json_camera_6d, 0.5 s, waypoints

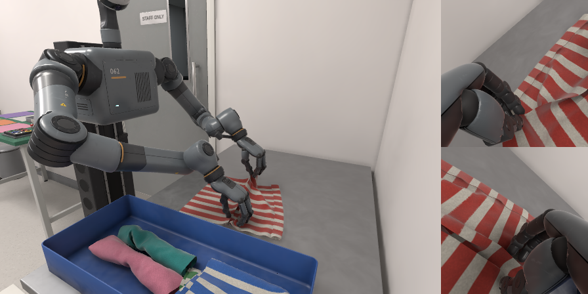R 47 212 748, 2 95 32, 91 11 -39, 30, tips 17 24 123, 26 70 124, 6 71 124, -14 68 121. L 120 97 908, 3 95 31, -88 -13 46, 0, tips 16 -44 121, 24 -57 124, 6 -56 123, -13 -53 121. Base. Camera 1260, 0 -95 -32
{"right": {"position": [0.047, 0.212, 0.748], "rotation": [0.410, -0.300, 0.862, 0.912, 0.111, -0.395], "gripper": 0.030, "thumb": [0.017, 0.024, 0.123], "index": [0.026, 0.070, 0.124], "middle": [0.006, 0.071, 0.124], "ring": [-0.014, 0.068, 0.121]}, "left": {"position": [0.120, 0.097, 0.908], "rotation": [-0.478, 0.285, -0.831, -0.878, -0.126, 0.462], "gripper": 0.000, "thumb": [0.016, -0.044, 0.121], "index": [0.024, -0.057, 0.124], "middle": [0.006, -0.056, 0.123], "ring": [-0.013, -0.053, 0.121]}, "base": [0.000, 0.000, 0.000]}

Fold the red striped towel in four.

{"right": {"position": [0.047, 0.218, 0.749], "rotation": [0.411, -0.297, 0.862, 0.911, 0.109, -0.397], "gripper": 0.003, "thumb": [0.018, 0.040, 0.120], "index": [0.025, 0.060, 0.123], "middle": [0.006, 0.064, 0.123], "ring": [-0.014, 0.064, 0.121]}, "left": {"position": [0.121, 0.098, 0.907], "rotation": [-0.478, 0.285, -0.831, -0.878, -0.127, 0.462], "gripper": 0.000, "thumb": [0.019, -0.059, 0.114], "index": [0.023, -0.046, 0.120], "middle": [0.006, -0.053, 0.122], "ring": [-0.013, -0.053, 0.121]}, "base": [0.000, 0.000, 0.000]}
